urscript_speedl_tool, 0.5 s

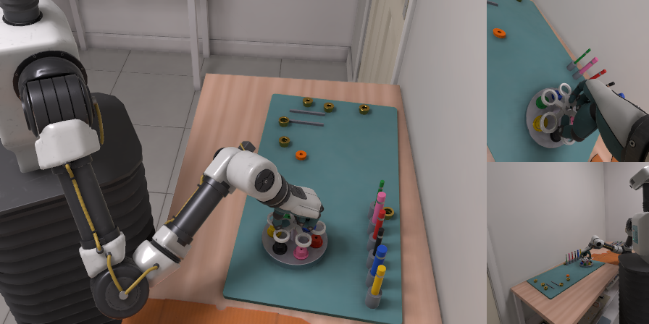R 114 894 740, 0 100 -1, 96 0 29, 18, tips 17 24 107, 17 68 108, 6 45 63, -10 43 56, -22 42 51. Base. Camera 970, 0 69 72, 100 0 0

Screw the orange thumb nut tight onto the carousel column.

speedl(in_tool([0.001, 0.000, -0.031, 0.00, 0.00, 0.00]), a=5)
rq_move(189)
set_thumb([-0.002, -0.014, 0.001])
set_index([-0.002, 0.018, 0.002])
set_middle([0.000, -0.002, 0.012])
set_ring([0.000, 0.000, 0.006])
set_little([0.001, -0.005, 0.005])
set_base([0.000, 0.000, 0.000])
